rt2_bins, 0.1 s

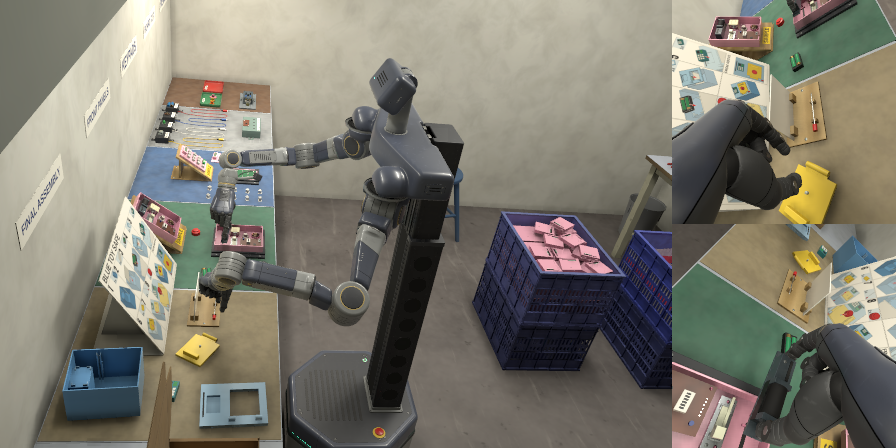R 513 -173 108, 1 1 -100, 12 99 1, 50, tips 15 3 125, 15 92 126, 7 44 63, -10 42 56, -22 42 51. L 509 285 162, 1 0 -100, -35 94 0, 11, tips 15 -28 124, 15 -66 125, 7 -43 74, -10 -40 66, -21 -39 60. Base. Camera 459 1558 1255, -16 -83 -53, -99 10 13

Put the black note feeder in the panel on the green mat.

0 131 115 119 127 128 134 163 128 128 128 128 128 128 128 128 128 128 128 128 128 128 128 128 128 128 128 128 128 225 128 128 128 128 128 128 128 128 128 128 128 128 128 128 128 128 128 128
